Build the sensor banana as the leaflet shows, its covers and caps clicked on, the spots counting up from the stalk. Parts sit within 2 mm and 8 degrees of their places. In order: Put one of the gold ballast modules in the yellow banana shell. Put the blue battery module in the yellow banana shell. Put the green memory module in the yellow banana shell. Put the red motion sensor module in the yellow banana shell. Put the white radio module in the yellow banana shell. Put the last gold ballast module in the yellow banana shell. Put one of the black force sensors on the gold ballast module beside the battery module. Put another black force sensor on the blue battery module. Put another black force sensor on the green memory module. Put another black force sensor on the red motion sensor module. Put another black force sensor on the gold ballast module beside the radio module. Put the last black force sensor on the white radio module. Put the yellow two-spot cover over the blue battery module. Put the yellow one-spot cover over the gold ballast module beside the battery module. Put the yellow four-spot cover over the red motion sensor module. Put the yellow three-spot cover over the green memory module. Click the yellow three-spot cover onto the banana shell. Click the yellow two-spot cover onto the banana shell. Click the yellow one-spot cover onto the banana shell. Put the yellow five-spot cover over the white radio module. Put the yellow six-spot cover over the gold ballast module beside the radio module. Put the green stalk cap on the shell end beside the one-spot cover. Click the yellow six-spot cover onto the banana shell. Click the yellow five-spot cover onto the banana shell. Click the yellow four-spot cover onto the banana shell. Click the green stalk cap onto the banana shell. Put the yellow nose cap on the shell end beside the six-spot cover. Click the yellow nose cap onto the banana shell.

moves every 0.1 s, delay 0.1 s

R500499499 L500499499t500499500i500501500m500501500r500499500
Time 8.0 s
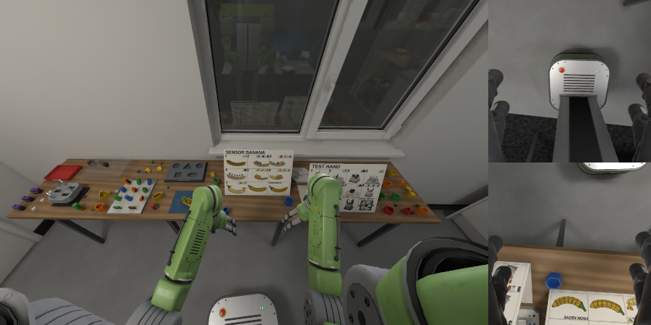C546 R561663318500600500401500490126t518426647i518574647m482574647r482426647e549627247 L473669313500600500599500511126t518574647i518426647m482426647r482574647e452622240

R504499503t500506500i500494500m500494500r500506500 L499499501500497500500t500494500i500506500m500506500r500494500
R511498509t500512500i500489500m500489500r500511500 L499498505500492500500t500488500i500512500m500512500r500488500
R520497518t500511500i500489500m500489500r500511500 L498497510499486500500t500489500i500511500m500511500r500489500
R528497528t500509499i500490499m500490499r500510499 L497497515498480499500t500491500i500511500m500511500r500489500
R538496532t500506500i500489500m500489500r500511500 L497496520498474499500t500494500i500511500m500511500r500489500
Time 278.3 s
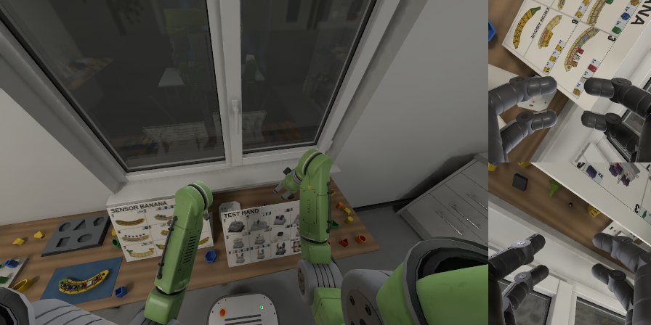C546 R544643348487594532429514431046t518469647i518531647m482531647r482469647e549628264 L450647324472590534437456564023t519520631i518481631m482480631r482520631e450625236

B507468497
B506473498
B504479498
B503485498
B502491499
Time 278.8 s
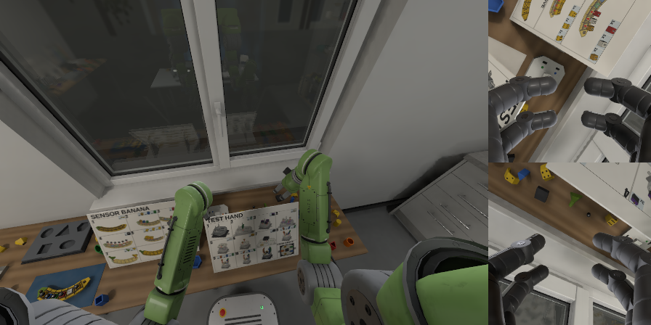C546 R543643348487594532429514431046t518469647i518531647m482531647r482469647e548628264 L450647324472590534437456564023t519520631i518481631m482480631r482520631e450625236

B502496500
B507495499
B517489498
B527481498
B536473498
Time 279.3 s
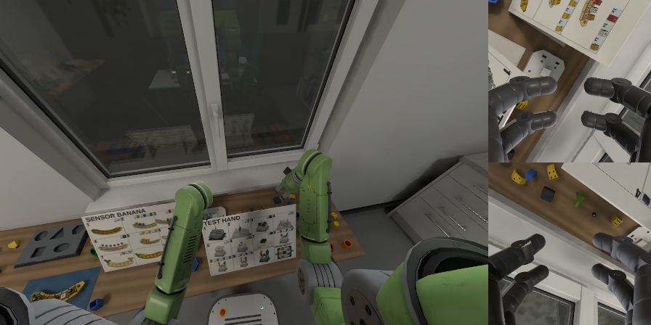C546 R545642350488594533429515432046t518469647i518531647m482531647r482469647e552628268 L452646326473590535437456564023t519520631i518481631m482480631r482520631e454625240

B544468497
B548465496
B550464495
B547466496
B543469497
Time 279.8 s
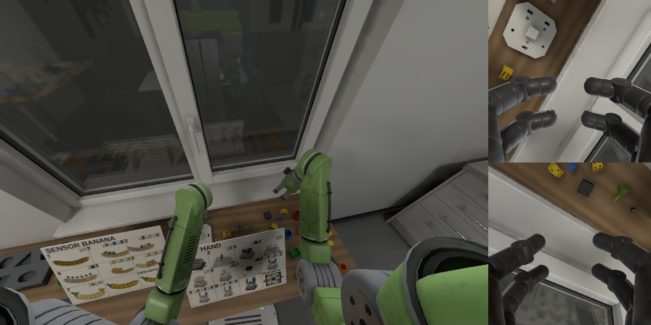C546 R544644348487594532429514431046t518469647i518531647m482531647r482469647e549628263 L450647324472590534437456564023t519520631i518481631m482480631r482520631e450625235

B536474497
B528480498
B517488499
hold
hold
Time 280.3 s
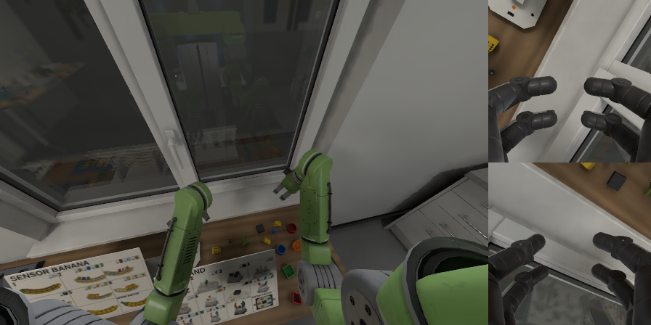C547 R543644347487594532429514431046t518469647i518531647m482531647r482469647e548628261 L450647323472590534437456564023t519520631i518481631m482480631r482520631e449625233

R497498495 L497500495 B500500500
R499507497499504500500 L502508499498500499500
R502518501498508501500 L509517505495499497500
R503528502497511502500 L514526507492499496500
R504535499497514502500 L517532505491499495500
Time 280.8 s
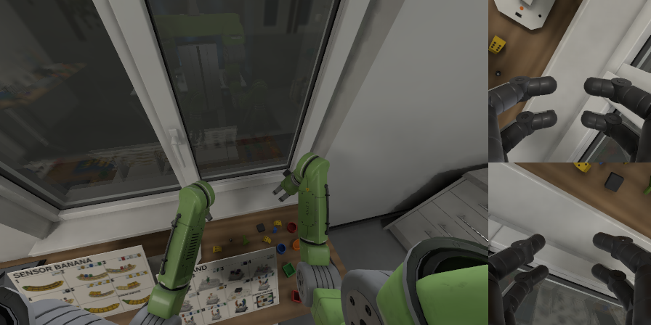C546 R544650348489594531422511439046t518469647i518531647m482531647r482469647e550631263 L454654325475593527435463566023t519520631i518481631m482480631r482520631e452626240

R502539496497516502500 L517535502490499495500
R501540493497516502500 L517535500490499495500
R501541491497516502500 L518536499490499494500
R501544491498515502500 L519539499489498494500
R500545492498513501500 L521541498487498495500
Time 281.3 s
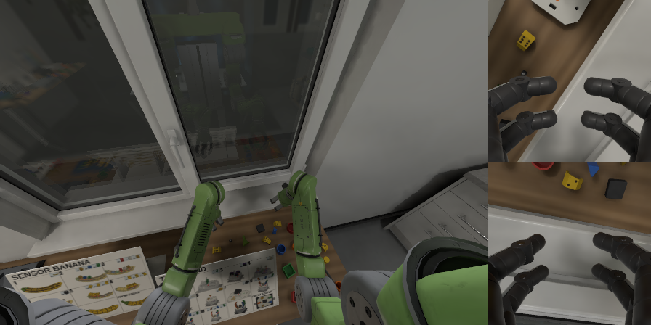C546 R546673345494596528407505464046t518469647i518531647m482532647r482469647e549640255 L464675326484598507430484570023t519520631i518481631m482480631r482520631e455629249

R500545492498511501500 L523541496487497496500
R501546493498509501500 L524538489487495499500
R502545494498507501500 L524534481486493503500
R502540499497504501500 L521534477485492508500
R502535505496501501500 L516536479484493512500
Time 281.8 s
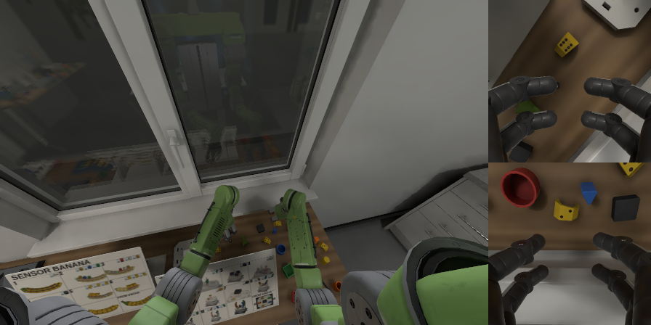C546 R546698342497597523402502479046t518469647i518531647m482532647r482469647e549643251 L477696318481596478423500564023t519520631i518481631m482480631r482520631e461631260

R501526507 L509538488485496512500
R500518505 L504537496488499509500
R499509501500500500500 L501528500493500505500
R499501499 L499518501
L499508500
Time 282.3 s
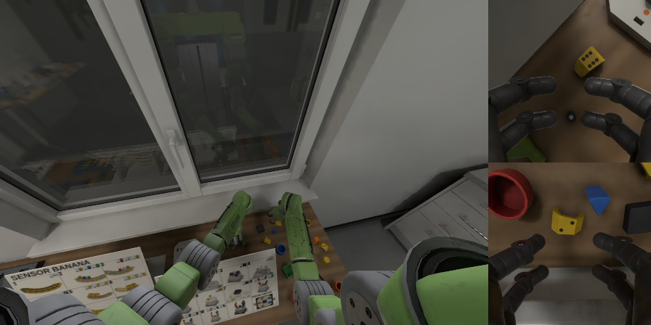C546 R546707344496598520402501479046t518469647i518531647m482532647r482469647e548644253 L479713314468585459421500561023t519520631i518481631m482480631r482520631e469630274

L499502498
hold
hold
hold
hold
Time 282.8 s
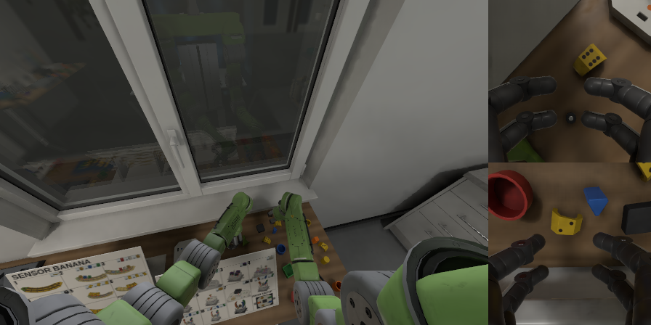C546 R546707345496598521402501479046t518469647i518531647m482532647r482469647e549644254 L479714315469586460421500561023t519520631i518481631m482480631r482520631e469630275

R499500500 L499499500
hold
L499500499
hold
hold
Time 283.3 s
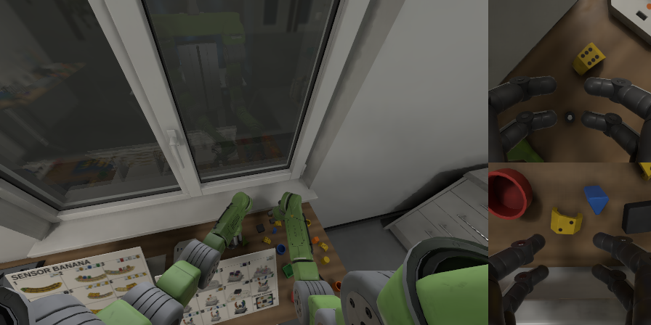C546 R546707345496598521402501479046t518469647i518531647m482532647r482469647e549644255 L479714315469586460421500561023t519520631i518481631m482480631r482520631e469630275

hold
R500505501
R500512503 L500500499
R500516503 L500505501
R500516503 L500511502499500500500
R500517502 L500515502
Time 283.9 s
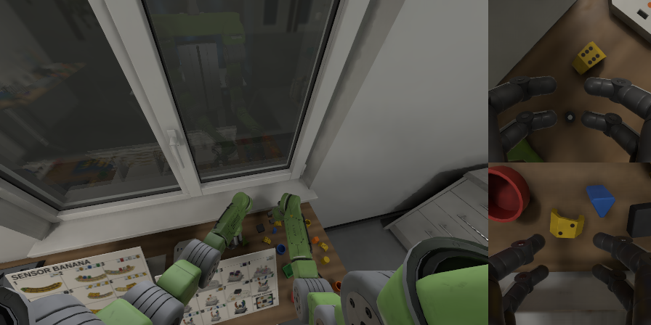C546 R546713346496598520402501479046t518469647i518531647m482532647r482469647e549644257 L479715316469586460421500561023t519520631i518481631m482480631r482520631e470630277

R500515501 L500516502
R499514499500501501500 L500515501
R499511499t500503500i500497500m500497500r500503500 L500512499t500497500i500503499m500503500r500497500
R499507499t500505500i500495500m500495500r500505500 L499508499t500495500i500506499m500505500r500495500
R499503499t500505500i500495500m500495500r500505500 L499504499t500495500m500505500r500495500
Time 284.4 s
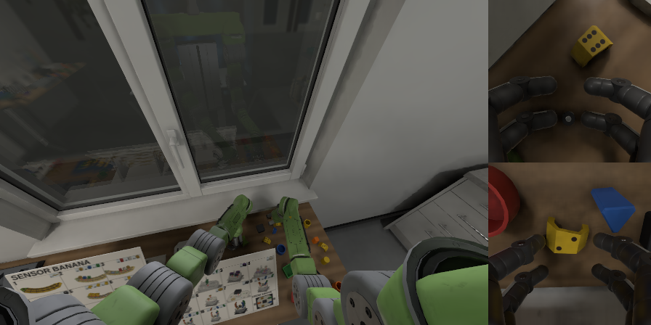C546 R546721347496598520402500480044t518470647i518530647m482530647r482470647e549644258 L479723316468585459421500561020t519518631i518482631m482482631r482518631e472628283

Rt500501500i500499500m500498500r500501500 Lt500496500i500505500m500505500r500495500
R500500499t500503499i500494498m500496499r500504499 Lt500497500i500505500m500505500r500495500
Rt500506498i500491497m500493498r500507498 Lt500497500i500505500m500505500r500495500
Lt500497500i500505500m500499500r500501500
Rt500507499i500491499m500494499r500506499 Lt500496500i500505500m500499500r500501500
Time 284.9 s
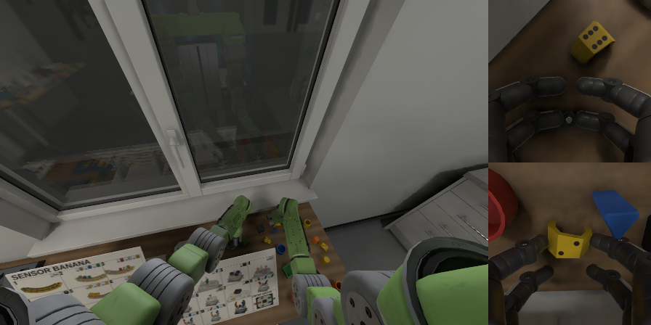C546 R546721347496598520402500480038t518473646i518527646m482523645r482477645e549644258 L479724317469586459421500561006t519512631i518490630m482487631r482513631e472628283

Lt500496500i500505500
Ri500491498m500498500r500502500 Lt500496500
Ri500490498 Lt500496500
R499499499 Lt500505500i500493500m500501500r500499500
R499494499t500505498i500492498m500501500r500499500 L499499498t500511500i500488499m500495500r500505500
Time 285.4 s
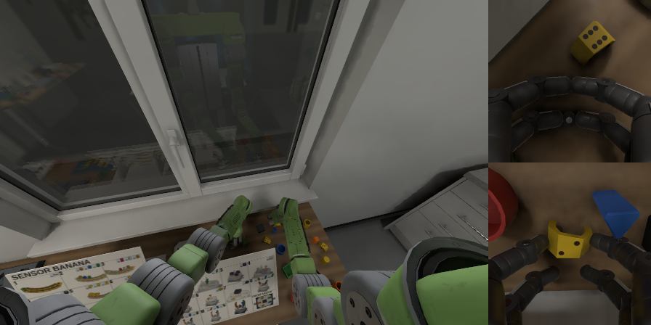C546 R546721347496598520402500480038t518473647i518527647m482518645r482482645e549644258 L479724317469586459421500561000t519508631i518493631m482486630r482514630e472628283

R500488498m500502500r500498500 Lt500510499r500506500
R500482498i500493498 Li500493500m500495500
R500478497t500506499i500491498m500501500r500499500
R502472495500498499500m500499500r500501500 Lm500499500
R507469493499496498500 Lr500500501
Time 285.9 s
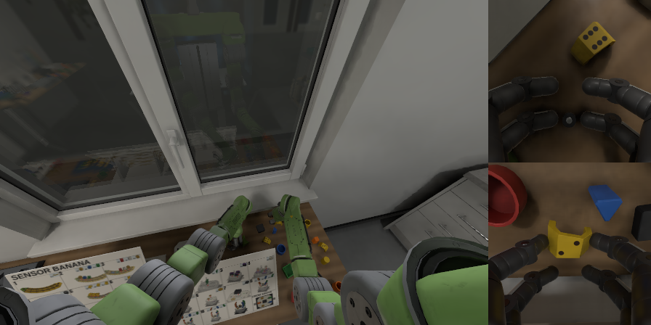C546 R547711346496598521402500478038t518473647i518527647m482520645r482480645e549644255 L479724316469586459421500561020t519518630i518482630m482481630r482519630e472628283

R519467492496489496500 Lm500501500r500499500
R529466491494482494500 L500499499
R527463495496477494500 L500498500r500499500
R521460501498474495500 L501498501
R515459504500473496500
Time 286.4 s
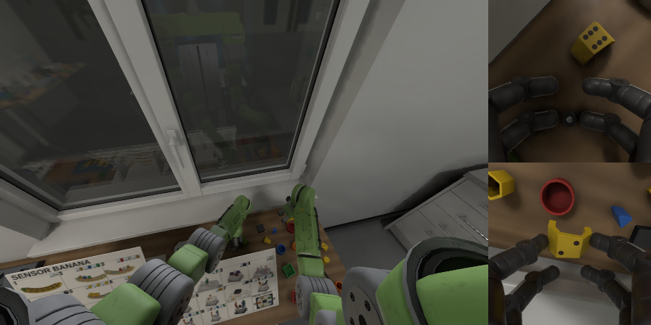C546 R559691343498599515416507447038t518473647i518527647m482519645r482481645e550641258 L479724317469586459421500561020t519518630i518482630m482482630r482518630e472627283

R511459506501474497500 Lt500497500i500503500m500502500r500497500
R509458506502475497500 Lt500495500i500505500m500505500r500495500
R507456506502476497500 L499500499r500495500
R507456506502477497500 L499501499t500497500i500505500m500505500r500495500
R507457507502478496500 Lt500497500i500505500m500505500r500495500
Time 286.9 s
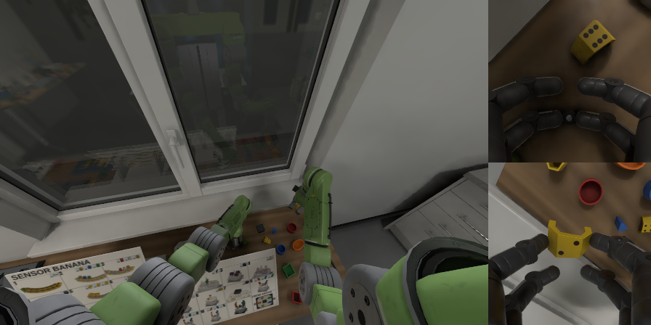C546 R564668347496598518449513415038t518473647i518527647m482519645r482481645e553634265 L479724317469586459421500561010t519513630i518487630m482486630r482513631e473627284

R506458507503479496500 Lt500497500i500505500m500499500r500501500
R506459506504481496500 Lt500497500i500505500m500499500r500501500
R505461505504483496500 L499500498t500496500i500505500
R504465505504484497500 Lt500496500i500504500
R503472504503488498500 Lt500496500i500503500
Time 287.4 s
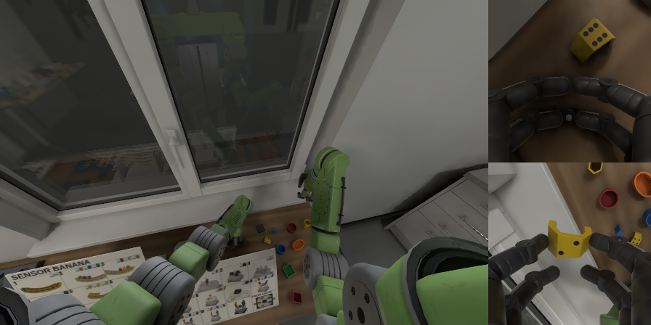C546 R567647351496597523483522404038t518473647i518527647m482519645r482481645e555624270 L479724317469586459421500561000t519508631i518494631m482486631r482514631e473627284

R502481502502492498500 Lt500496500
R501490500 Lt500500499i500503498m500503499r500497499
Lt500500498i500504497
Lt500499498i500505497m500505498r500495498
hold
hold
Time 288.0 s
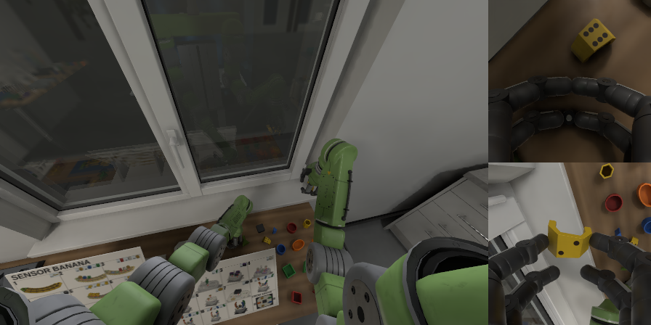C546 R568642351496597524490524403038t518473647i518527647m482519645r482481645e555621271 L479724317469586459421500561000t519508630i518495630m482487630r482513630e473627284

hold
R498499498
R498498498
R498498498501499500500
hold
R499500499500500500500
hold
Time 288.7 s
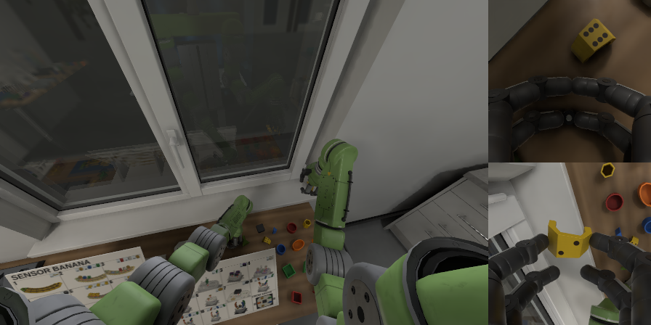C546 R568642351495597525491525404038t518473647i518527647m482519645r482481645e555621271 L479724317469586459421500561000t519508630i518495630m482487630r482513630e473627284

L499497499i500503499
L499492499t500499499
L499487498i500503498
L499485497
L499481497
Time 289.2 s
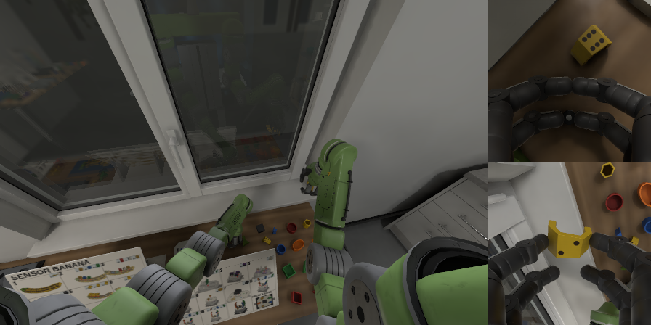C546 R568642351495597525491524403038t518473647i518527647m482519645r482481645e555621271 L479720316469586459421500561000t519508630i518495630m482487630r482512630e471629279

L500476497
L499471497501500500500
L497465497503500499500i500502499
L495459497505500497500
L494454497507500496500
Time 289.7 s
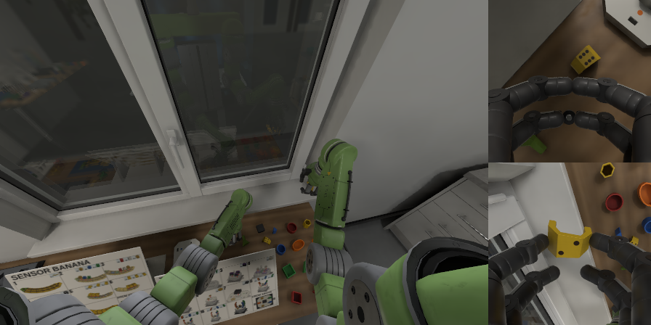C546 R568642351495597525491524403038t518473647i518527647m482519645r482481645e555621271 L479702315471589464421499561000t519508630i518495630m482487630r482512630e466630269

L492452498509502495500m500503499
L488452498511504494500
L485456498513508495500
Re500501501 L485461498515513497500e485492466
L487462498516516498500
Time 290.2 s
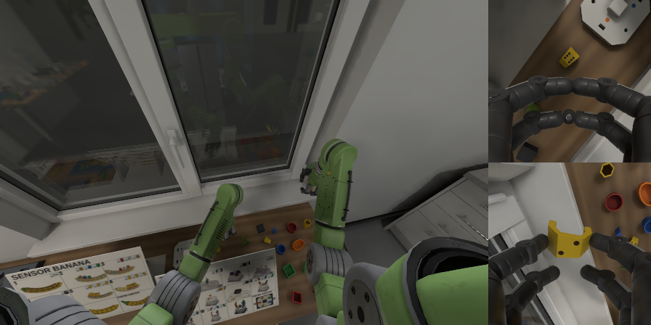C546 R568642351495597525491524403038t518473647i518527647m482519645r482481645e555621272 L473679316478597490428491569000t519508630i518495630m482487631r482512630e457626251

L491461499516516499500
L494461499515515500500
L495461499515514500500t500499499
L496463499514513499500
L497465500513513499500
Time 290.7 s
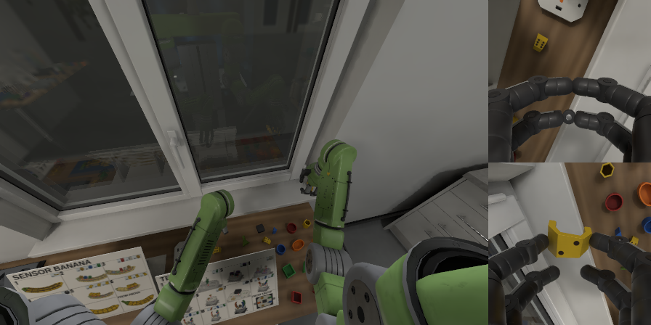C546 R568643352495597525491524403038t518473647i518527647m482519645r482481645e555622272 L470658316483595524449470581000t519508630i518495630m482487631r482512630e451625235

L498471500511511499500
L498478500508508499500
L499487500505504500500
R500499499 L499495499502502500500
hold
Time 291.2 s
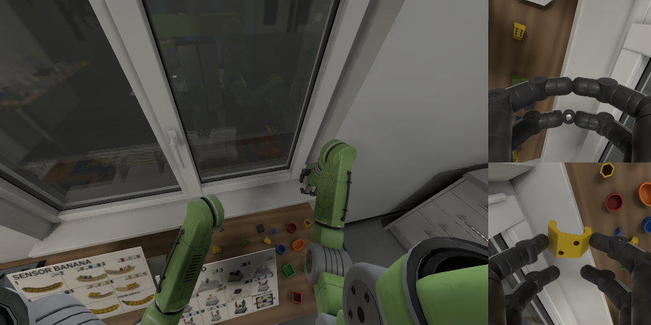C546 R568643352496597525491524403038t518473647i518527647m482519645r482481645e555622272 L469648317488592538459460582000t519508630i518495630m482487631r482512630e449625230

L500499499
hold
B497502500
B490507501
B480513501
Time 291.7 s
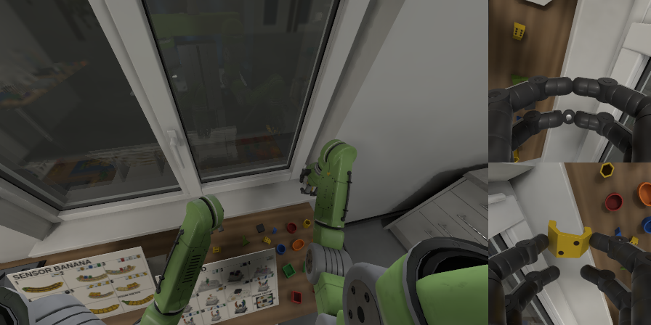C546 R568643351495597525491524403038t518473647i518527647m482519645r482481645e554622270 L469648316488592538459460582000t519508630i518495630m482487631r482512630e448625228

B469520501
B460526502
B453531503
B449533503
B448534503
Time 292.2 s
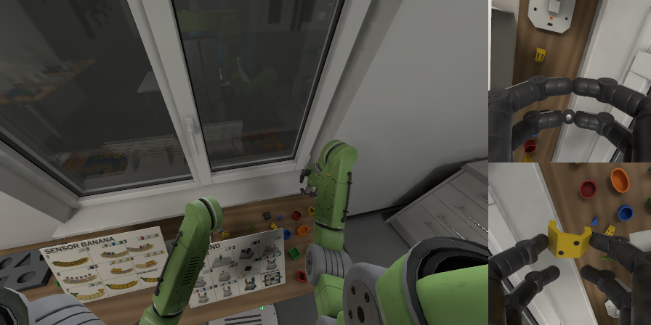C546 R568642351496597525491525404038t518473647i518527647m482519645r482481645e555622272 L469647317488591539459460582000t519508630i518495630m482487631r482512630e448625230

B449533503
B452531502
B458527502
B465523502
B475517502
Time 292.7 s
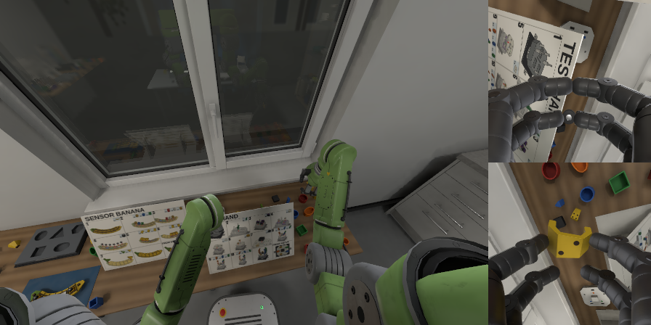C546 R568642352496597525491525404038t518473647i518527647m482519645r482481645e556622273 L470647318488591539459460582000t519508630i518495630m482487631r482512630e449625232

B486510501
hold
B500504500
B500510501
B500516501
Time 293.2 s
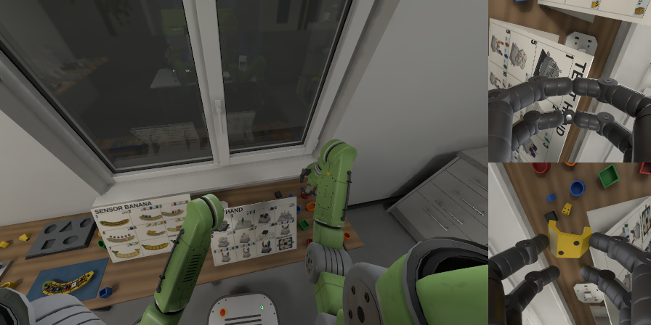C546 R567643351495597525491524403038t518473647i518527647m482519645r482481645e553622271 L469648317488592538460460582000t519508630i518495630m482487631r482512630e447625229

B499522502
B499529503
B498535503
B498539503
B499543504
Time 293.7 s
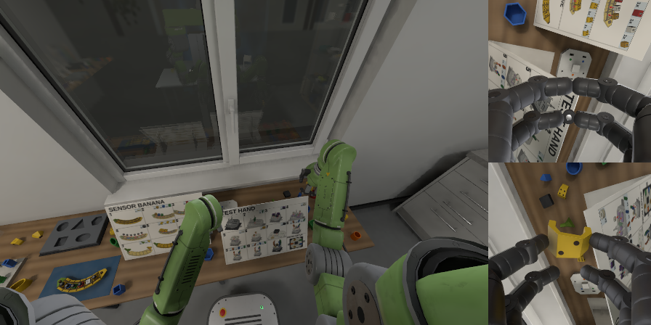C546 R568642352496597525491525404038t518473647i518527647m482519645r482481645e555622272 L469648317488592539459460582000t519508630i518495630m482487631r482512630e449625231

L501500501 B499547504
B498552505
B498556505
B498559505
B498561505
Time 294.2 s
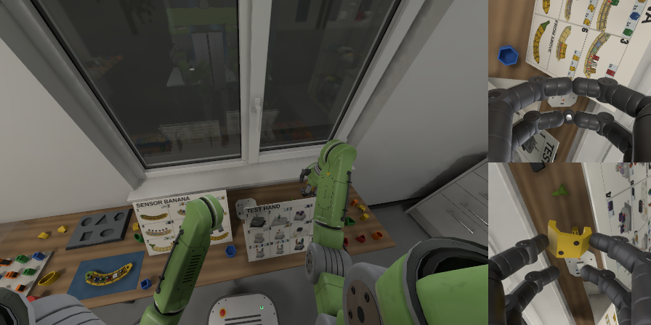C546 R567643351495597525491524403038t518473647i518527647m482519645r482481645e554622271 L469648317488592538459460582000t519508630i518495630m482487631r482512630e448625230

B498564506
B498565506
B498566506
B498566506
B498566506
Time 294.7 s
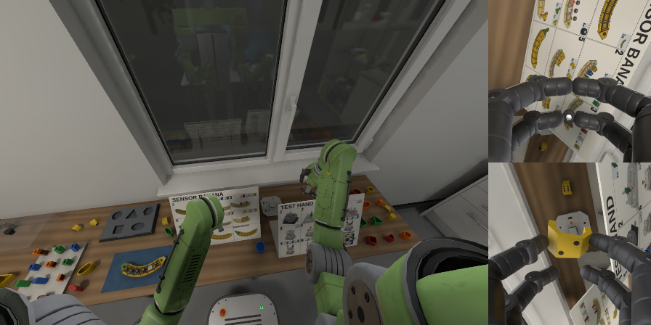C546 R568643352496597525491524403038t518473647i518527647m482519645r482481645e555622272 L469648317488592538459460582000t519508630i518495630m482487631r482512630e449625230

B497566506
B497565506
B498564506
B498561505
B498558505
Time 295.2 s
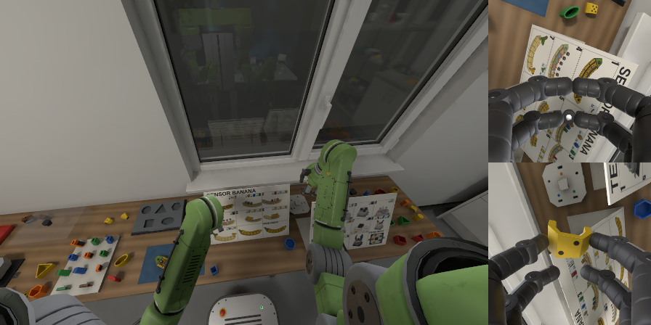C546 R568642352496597525491525404038t518473647i518527647m482519645r482481645e556622272 L469648317488592538459460582000t519508630i518495630m482487631r482512630e449625231

B498555505
B498551505
B499547504
B499542503
Lt500498500 B499537503
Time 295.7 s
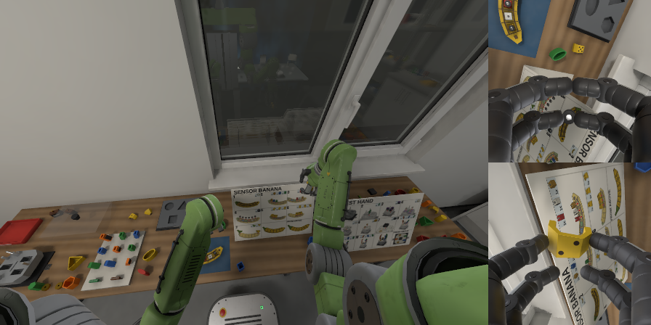C546 R568642352496597525491525404038t518473647i518527647m482519645r482481645e556622272 L470648317488592538459460582000t519508630i518495630m482487631r482512630e449625230

B499532503
Lt500498499 B499527503
B499521502
B499515501
B500509501
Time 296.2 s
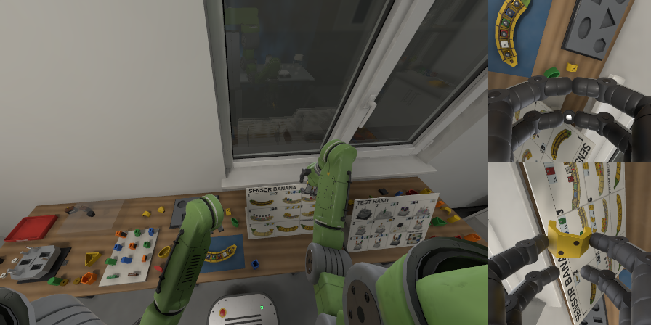C546 R568642352496597525491525403038t518473647i518527647m482519645r482481645e556622272 L470648317489592538459460582000t519508630i518495630m482487631r482512630e450625230

hold
hold
hold
hold
Rt500507498 Lt500499499
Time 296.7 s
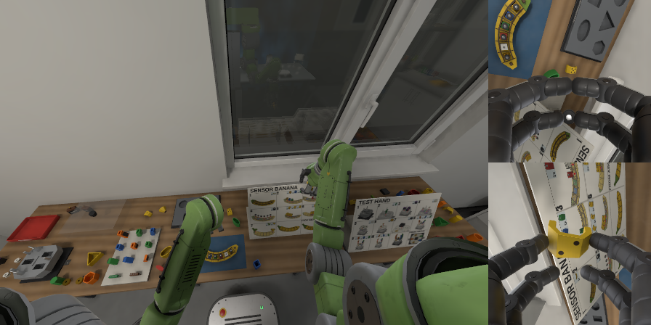C546 R568643352495597525491524403038t518473647i518527647m482519645r482481645e555622272 L469648317488592538459460582000t519508630i518495630m482487631r482512630e448625230

hold
hold
hold
hold
R500500499500499500500 L501501499
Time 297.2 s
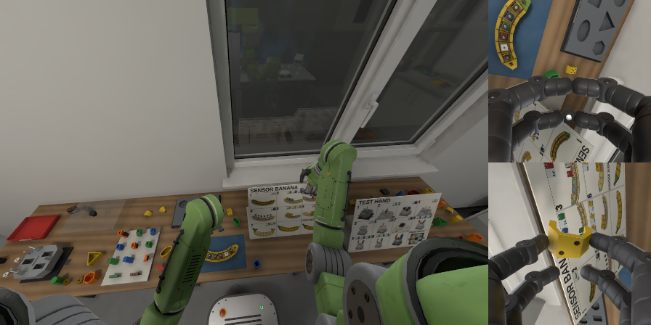C546 R568642352496597525491524403038t518473646i518527647m482519645r482481645e556622272 L469648317488592538459460582000t519508630i518495630m482487631r482512630e449625230

R500503497499495501500 L501507497498501501500
R499507494498490501500e501495495 L501515495495501501500e500501500
R498514491497483501500 L501524493491502502500
R496521488497477502500 L502533492488503504500
R495528485496472502500 L503540491487503506500
